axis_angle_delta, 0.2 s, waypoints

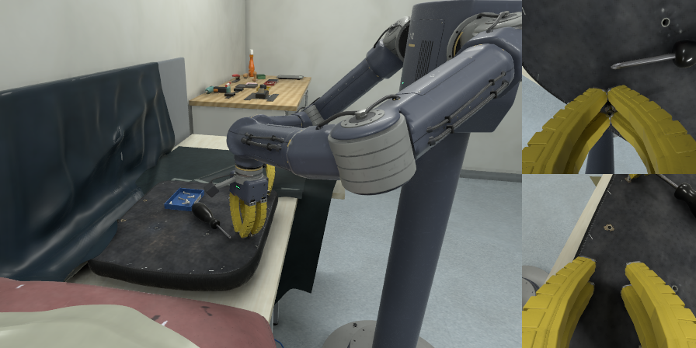R 521 3 95, 1 77 -64, 100 1 3, 31. L 557 213 89, 4 2 -100, 52 -85 0, 0. Camera 548 957 563, -3 -92 -39, -100 3 1

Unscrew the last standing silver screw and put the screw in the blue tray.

right position: -0.1 0.0 -0.6; rotation: -0.17 0.97 -0.16 0.6; gripper: 3.0
left position: -0.6 0.6 -0.4; rotation: 0.02 0.00 1.00 30.5; gripper: 0.0
